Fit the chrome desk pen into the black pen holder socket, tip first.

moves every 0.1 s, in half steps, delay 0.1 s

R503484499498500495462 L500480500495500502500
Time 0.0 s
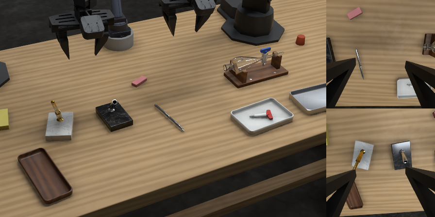C537 R454674538498600501593501537066 L518674570501600502593498536066

R515486499 L507478505
R536492500496498494500 L519476513
R568498501493496491500 L541472528
R596504505491494490500 L565462543
R619510505488490487500 L588458551
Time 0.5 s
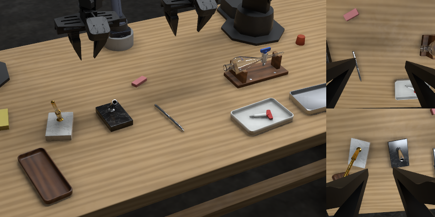C537 R459675537499600500593501538029 L520675573502600503593497536066

R633518503484488486500 L599460557
R642526502483486483500 L591466554
R645532504481484482500 L573470545
R644538503479484482500 L549476530
R639546503479482482500 L528478517
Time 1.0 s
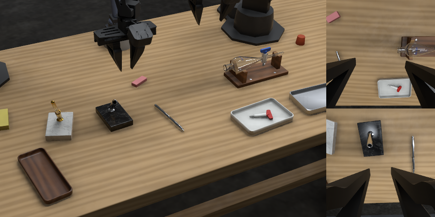C537 R484683538506599491589499546028 L536672583501600502593498536066

R631556503479484482500
R622566504480484484500
R604578501482486485500
R582586504485490488500 L506480502
R559578502
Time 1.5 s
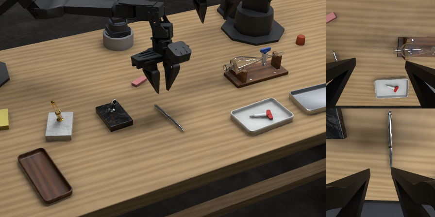C537 R506700538514597481584498554028 L538672584501600502593498536066

R540560500492496493500
R526532499
R518506498
hold
hold
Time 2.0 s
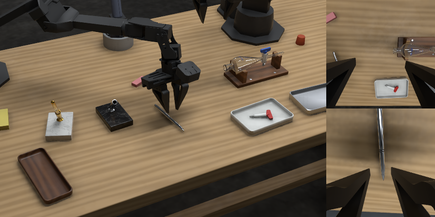C537 R512713538516596478583499556028 L538672584501600502593498536066

R508484503498500495492
R510482502497500490500
R512482502497498486500
R514488503495498483500
R514486503
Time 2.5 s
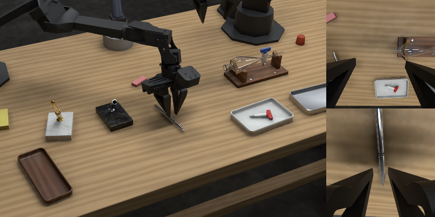C537 R512718538517596477583499556020 L538672584501600502593498536066

R512498502496500488500
R509510503498498493480
R509502505498498495500
R507496505
hold
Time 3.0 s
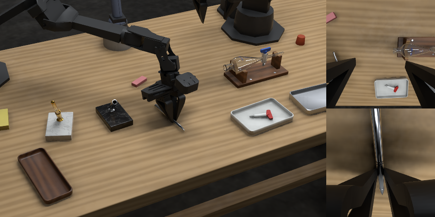C537 R513722538521595476582496557008 L538672584501600502593498536066

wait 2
R506452500498498495500
R507412498495494492500
R499394496491484497500
R495380492485474499500
R490376486480466501500
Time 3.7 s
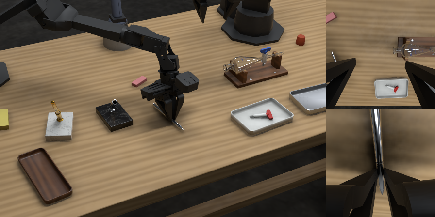C537 R512721538519595476580499559007 L538672584501600502593498536066

R486382480479462505500
R480392478478460509500
R475400476477460511500
R473402475478460513500
R472404473478460513500
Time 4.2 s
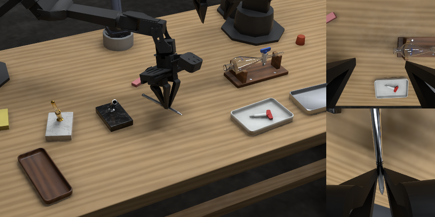C537 R508708535517594470561514578007 L538672584501600502593498536066

R470408472480460514500
R470410470480460514500
R469412468480460514500
R469412468479460516500
R468416469479460516500
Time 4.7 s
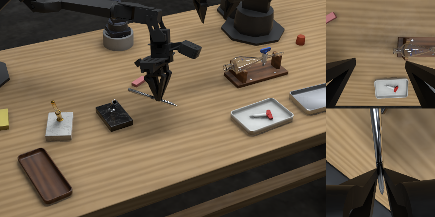C537 R502700532512592463532531589007 L538672584501600502593498536066

R470418472481460517500
R469420474481462517500
R469420474482462519500
R470422472482462519500
R469424474482462519500
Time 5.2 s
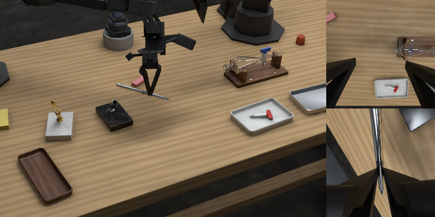C537 R497693528508590457499543590007 L538672584501600502593498536066

R471426475484462520500
R470428476484462522500
R473430480484462522500
R475432480484462522500
R476434485486462522500
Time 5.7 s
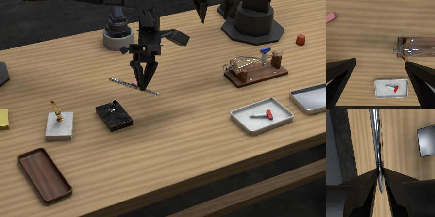C537 R492688524503587451465547581007 L538672584501600502593498536066

R479436488486462522500
R480436491485462524500
R481438493485462524500
R482440498487462525500
R482444502487462525500
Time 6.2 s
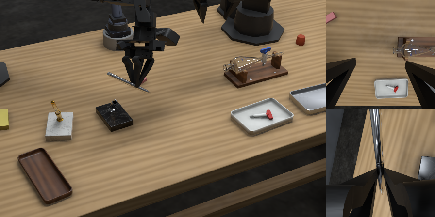C537 R488684522498583445435541564007 L538672584501600502593498536066

R484446503487462525500
R484450503488464528500
R484452503488464528500
R483456505488464528500
R485460507488464528500
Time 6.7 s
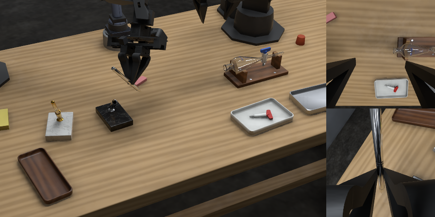C537 R485682521493579439412524540007 L538672584501600502593498536066

R487464508490464528500
R488470510490464528500
R489474513490464528500
R488480517491464531500
R489486519491466531500
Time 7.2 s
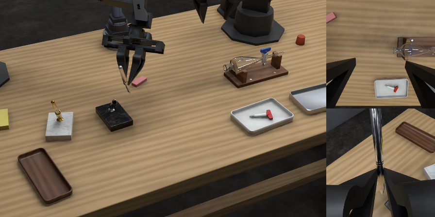C537 R482683522490574434402503519007 L538672584501600502593498536066

R490502522493468531500
R491514524494472530500
R491510524495478519500
R492500523495486509500
R496488518
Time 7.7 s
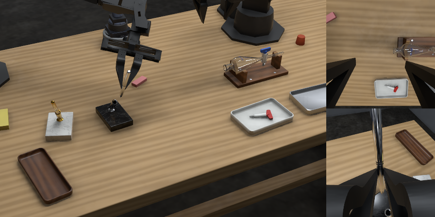C537 R480689526486570430402480499007 L538672584501600502593498536066

hold
hold
hold
R498470512500498494500
R495478519504500495500
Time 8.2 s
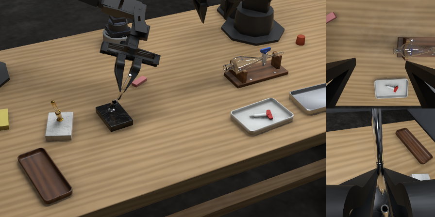C537 R479693528485569429403476496007 L538672584501600502593498536066

R495494526507498498500
R494506528508498501500
R495506526
R496504522504498495500
R496500522
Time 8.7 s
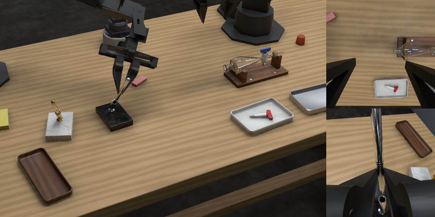C537 R477697532483572433404473495007 L538672584501600502593498536066

R496498522499500491500
R496496524
R496494524
R497494520
R498496516498498493500
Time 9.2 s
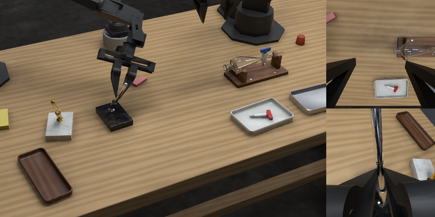C537 R475703536483573433404473495007 L538672584501600502593498536066

R500498513498498495500
R500502511
R502498507
hold
hold
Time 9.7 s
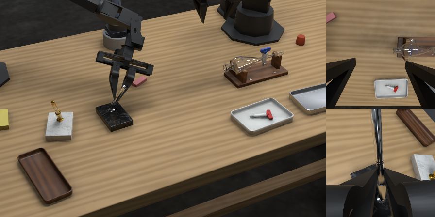C537 R474706537483572432404473495007 L538672584501600502593498536066

R502494505501500496514
hold
R503490503
hold
R507474509499498496518
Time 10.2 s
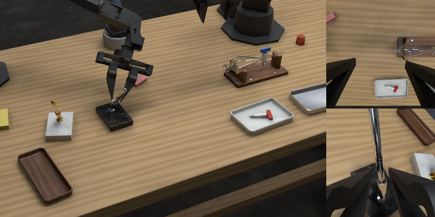C537 R474707538484572433404473495021 L538672584501600502593498536066

R516448521498498493500
R523422536
R528398553498498489500
R528382559
R523376559
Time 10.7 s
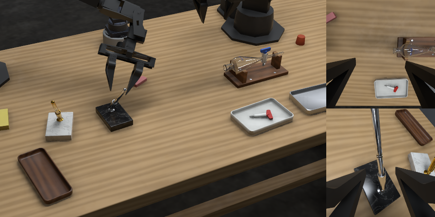C537 R476701542483572433404472495039 L538672584501600502593498536066

R518378551
R513388541
R511406529
R508428518
hold
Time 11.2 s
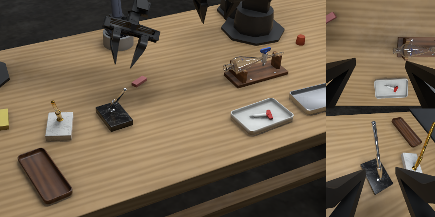C537 R478687551484572432404473495039 L538672584501600502593498536066

R505454504
R505458504
hold
hold
hold
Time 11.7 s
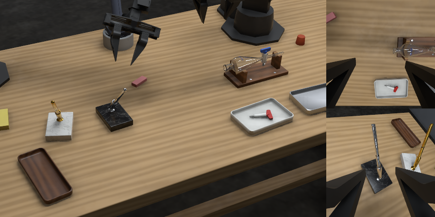C537 R478686551483572432404473495039 L538672584501600502593498536066

hold
hold
hold
hold
hold
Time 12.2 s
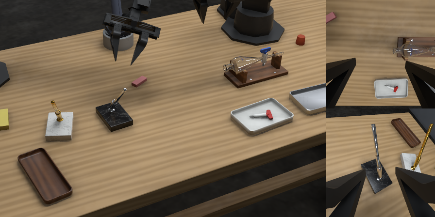C537 R478686551483572432404473495039 L539672584501600502593498536066

done
